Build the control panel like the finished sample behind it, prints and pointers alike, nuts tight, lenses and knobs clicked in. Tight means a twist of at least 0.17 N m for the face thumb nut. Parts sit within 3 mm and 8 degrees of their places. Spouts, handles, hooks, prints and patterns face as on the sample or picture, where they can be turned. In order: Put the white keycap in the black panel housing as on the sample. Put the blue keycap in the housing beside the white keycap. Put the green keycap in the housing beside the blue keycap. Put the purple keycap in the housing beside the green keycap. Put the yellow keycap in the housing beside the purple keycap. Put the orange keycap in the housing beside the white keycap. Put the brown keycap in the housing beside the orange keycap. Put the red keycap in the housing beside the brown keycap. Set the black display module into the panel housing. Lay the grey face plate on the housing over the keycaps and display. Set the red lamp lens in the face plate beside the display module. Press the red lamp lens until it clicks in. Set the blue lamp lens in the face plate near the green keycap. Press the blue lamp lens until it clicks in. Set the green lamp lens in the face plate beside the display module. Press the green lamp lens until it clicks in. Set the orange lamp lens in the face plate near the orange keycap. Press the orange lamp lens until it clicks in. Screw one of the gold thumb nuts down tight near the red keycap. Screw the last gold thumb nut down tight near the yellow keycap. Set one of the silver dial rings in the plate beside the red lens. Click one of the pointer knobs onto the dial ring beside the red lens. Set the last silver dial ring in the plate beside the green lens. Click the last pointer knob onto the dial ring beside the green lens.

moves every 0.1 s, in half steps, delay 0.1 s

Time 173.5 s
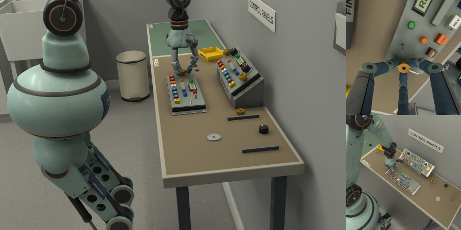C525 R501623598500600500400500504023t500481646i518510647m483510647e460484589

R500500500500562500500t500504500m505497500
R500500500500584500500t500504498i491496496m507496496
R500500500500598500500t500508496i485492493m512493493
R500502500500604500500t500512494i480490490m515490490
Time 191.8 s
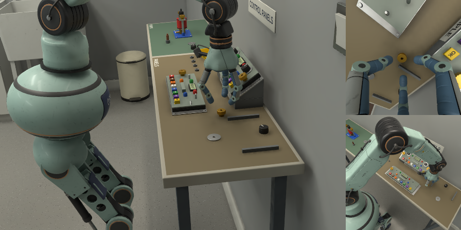C525 R528618523500600501593500538049t500467647i528516647m472516647e472497554

R502502498498414500500
R500504500500426500500
R500506500500440500500
R502510500500462500500
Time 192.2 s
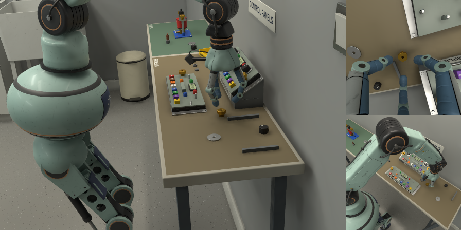C525 R528619523500600500558500581049t500467647i528516647m472516647e472498554

R500514500500480500500
hold
R500502500
hold
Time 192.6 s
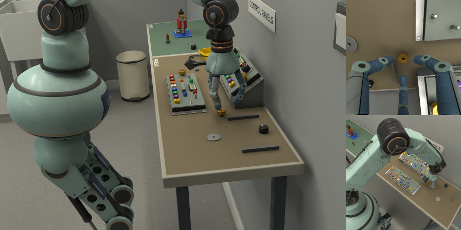C525 R528621523500600500551500586049t500467647i528516647m472516647e473499554

hold
R496510499t500505500i495497500m505497500
R494520501500500502500
R492526500t500505500i495497500
R492528500t500505500i495497500m505497500
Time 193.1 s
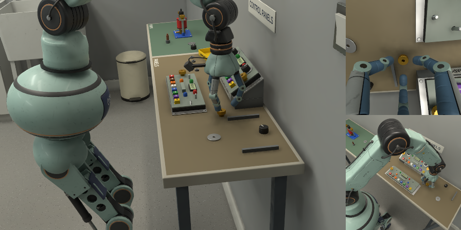C525 R527623523499600500551500586041t500471647i524514647m475514647e474500553

R494522499t500505500i495497500m505497500
R498516500t500505500i495497500
R500508500t500505500i495497499m505497500
Rt500505500i495497499m505497500
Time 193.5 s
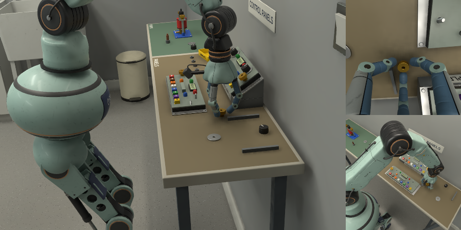C525 R526628523499600500551500586029t500477647i519511647m480511647e476502552

Rt500505500i495497500m505497500
Rt500505500i496497500m505497500
Rt500501500i499499500m502499499
Rt500504497i494497496m507496496
